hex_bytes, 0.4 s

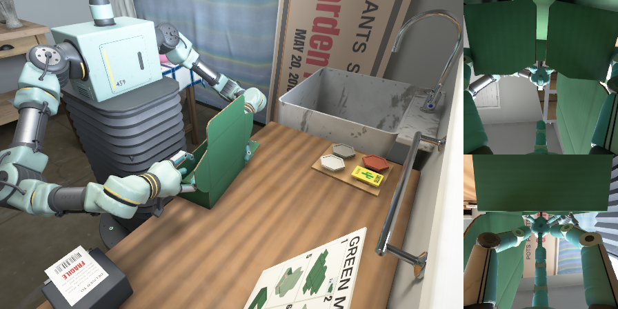R -119 476 568, 45 37 81, -67 -46 58, 33, tips 0 -25 147, 23 11 147, -21 12 147. L -29 498 733, -48 26 -83, 80 52 -30, 142, tips 0 95 138, 82 -48 139, -80 -46 141. Base. Camera 1362, 0 60 80, 100 0 0

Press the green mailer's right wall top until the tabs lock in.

800800800800800800C4B8008008007FA8128078008008007B987380C8DA88E840000800800800800800800800800800800800800
